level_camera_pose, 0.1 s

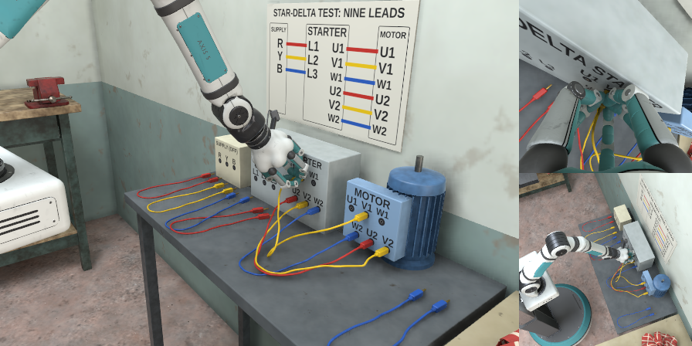R 88 364 954, 57 73 39, 34 22 -91, 8, tips 0 -12 140, 6 -3 138, 7 8 139, -3 13 141, -11 -9 141. Base. Camera 493, 0 35 94, 100 0 0
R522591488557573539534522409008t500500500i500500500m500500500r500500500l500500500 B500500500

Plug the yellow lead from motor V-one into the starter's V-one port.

R522591488557573538534522409008t500500499i501500500l499500500
